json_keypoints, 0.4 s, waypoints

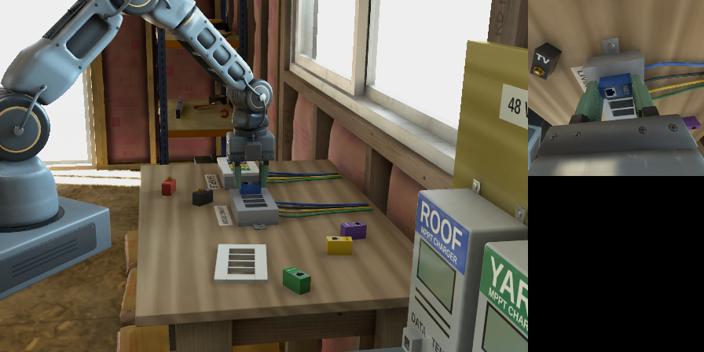R 498 -211 62, 0 0 -100, 65 -76 0, 43. Base. Camera -656 -914 480, 83 48 -29, 50 -86 1
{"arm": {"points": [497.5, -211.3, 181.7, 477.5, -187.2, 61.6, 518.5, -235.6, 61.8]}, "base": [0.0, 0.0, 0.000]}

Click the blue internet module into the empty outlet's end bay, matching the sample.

{"arm": {"points": [497.5, -211.3, 158.7, 480.8, -191.1, 38.6, 515.4, -231.9, 38.8]}}
